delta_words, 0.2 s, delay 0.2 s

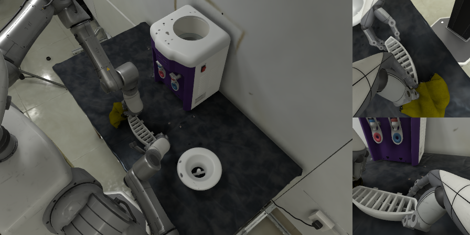R -91 1058 518, -36 82 44, 77 0 63, 39, tips 14 22 134, 25 77 136, 7 78 136, -12 71 131. L -210 1009 649, -40 86 32, -55 -50 66, 0, tips 16 -38 135, 25 -52 135, 3 -53 136, -11 -51 131. Base. Camera 1088, 1 85 52, 100 -1 0

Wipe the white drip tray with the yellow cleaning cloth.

R right 0 close 15t501518496i499490498m500494498r500500500 L right 13 down 6 near 21 tipaway 0t502480493i497510496m503507496r500500501 B500500500
